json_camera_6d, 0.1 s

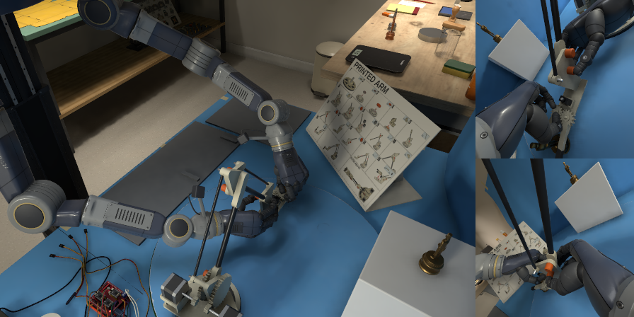R 67 107 952, 52 -40 76, 85 32 -41, 28, tips 15 26 124, 21 69 125, 4 69 125, -13 64 121, -28 66 110. L 132 106 1031, 4 78 63, -36 -57 74, 2, tips 17 -34 107, 18 -57 108, 7 -45 63, -10 -43 56, -22 -42 51. Base. Camera 816, -1 -76 -65
{"right": {"position": [0.067, 0.107, 0.952], "rotation": [0.080, -0.860, -0.504, 0.851, 0.322, -0.414], "gripper": 0.028, "thumb": [0.015, 0.026, 0.124], "index": [0.021, 0.069, 0.125], "middle": [0.004, 0.069, 0.125], "ring": [-0.013, 0.064, 0.121], "little": [-0.028, 0.066, 0.110]}, "left": {"position": [0.132, 0.106, 1.031], "rotation": [-0.931, 0.258, -0.259, -0.363, -0.571, 0.736], "gripper": 0.002, "thumb": [0.017, -0.034, 0.107], "index": [0.018, -0.057, 0.108], "middle": [0.007, -0.045, 0.063], "ring": [-0.010, -0.043, 0.056], "little": [-0.022, -0.042, 0.051]}, "base": [0.000, 0.000, 0.000]}

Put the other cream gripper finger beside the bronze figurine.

{"right": {"position": [0.067, 0.107, 0.952], "rotation": [0.080, -0.860, -0.504, 0.852, 0.322, -0.414], "gripper": 0.013, "thumb": [0.016, 0.041, 0.120], "index": [0.020, 0.059, 0.123], "middle": [0.004, 0.064, 0.123], "ring": [-0.013, 0.064, 0.121], "little": [-0.027, 0.067, 0.110]}, "left": {"position": [0.132, 0.110, 1.033], "rotation": [-0.927, 0.272, -0.258, -0.371, -0.566, 0.737], "gripper": 0.000, "thumb": [0.019, -0.040, 0.103], "index": [0.020, -0.050, 0.105], "middle": [0.007, -0.045, 0.063], "ring": [-0.010, -0.043, 0.056], "little": [-0.021, -0.041, 0.051]}, "base": [0.000, 0.000, 0.000]}
